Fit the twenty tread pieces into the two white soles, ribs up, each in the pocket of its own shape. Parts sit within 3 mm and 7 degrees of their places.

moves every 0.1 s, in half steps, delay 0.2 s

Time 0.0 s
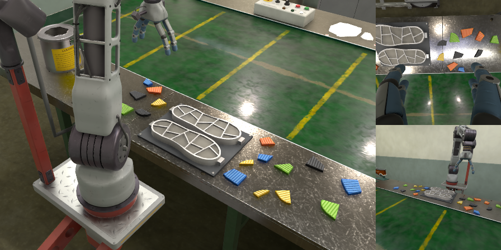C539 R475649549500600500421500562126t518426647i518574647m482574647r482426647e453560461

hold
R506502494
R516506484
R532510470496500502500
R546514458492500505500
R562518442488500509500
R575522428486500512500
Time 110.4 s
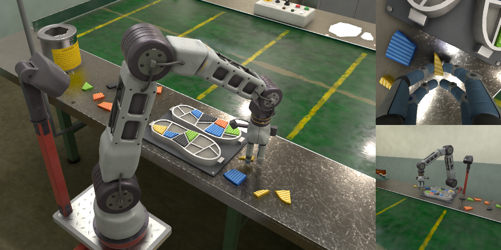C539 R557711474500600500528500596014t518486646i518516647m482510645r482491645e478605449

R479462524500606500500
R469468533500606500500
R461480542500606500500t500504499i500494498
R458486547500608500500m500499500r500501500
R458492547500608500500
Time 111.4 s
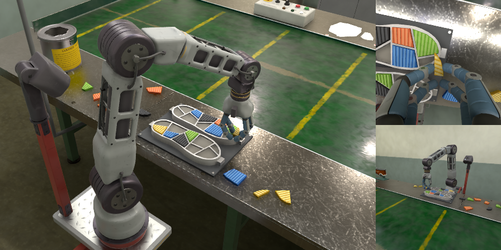C539 R542701491500600500585500448014t518486646i518515646m482509645r482491645e466603448

R477506528500606500500
R479508524500606500500
R483512518500598500500
R489516510500582500500
R495516504502558501500
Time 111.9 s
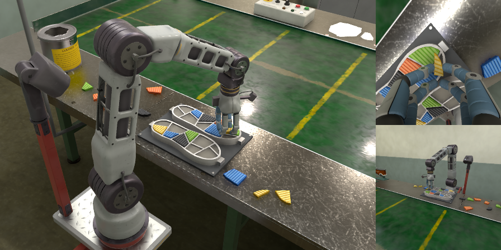C539 R535702499500600500510500400014t518486646i518515646m482509645r482491645e464602449

R498514503502536501500
R499508502500518500500m500501500r500499500
R500504500t500503499i500495498
hold
Rr500499500
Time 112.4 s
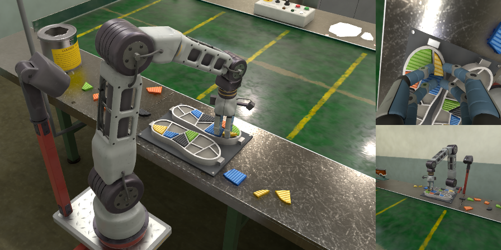C539 R534705500500600500472500404014t518486647i518515646m482510645r482491645e465603450

hold
hold
R500500500500496500500
R499500497500492500500
hold
hold
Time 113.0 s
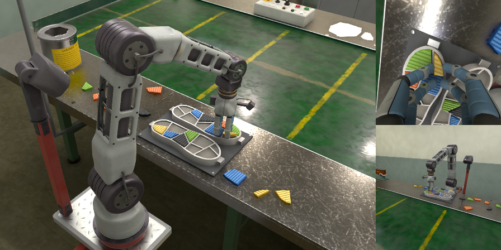C539 R534705500500600500473500404014t518486647i518515646m482510645r482490645e465603450

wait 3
R502502501t500502499i500497499
R502504501t500501500i500499500
Rt500499500i500501500m500501500r500499500
hold
Rt500498500i500501500m500502500r500498500
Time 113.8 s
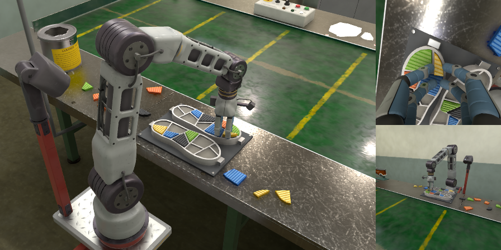C539 R534706500500600500475500403015t518485647i518516647m482510645r482490645e465603450

R500500500t500498500i500501500m500502500r500498500
R500490500t500494500i500504499m500504500r500496500
R500480500t500494500m500504500r500496500
R500482500t500497500i500502500m500505501r500495501
Rm500505501r500496501
